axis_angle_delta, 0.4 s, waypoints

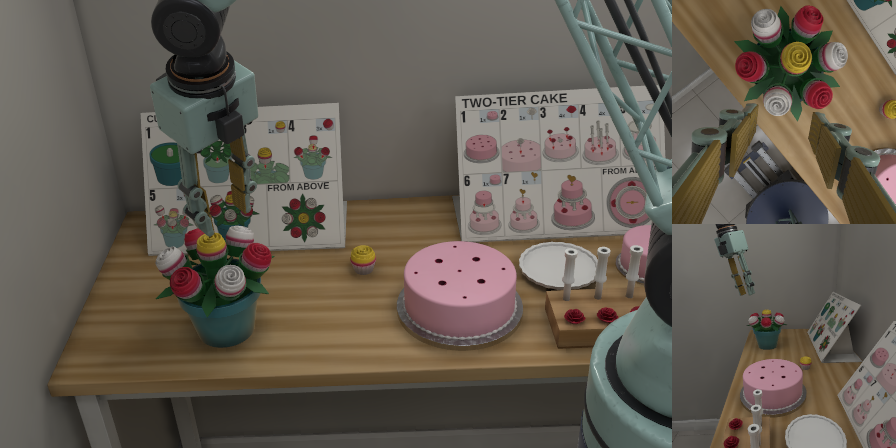R 642 -304 314, 6 -23 -97, -72 -68 12, 59. Base. Camera 404 745 930, 5 -85 -53, -100 -2 -7

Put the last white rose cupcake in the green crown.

done
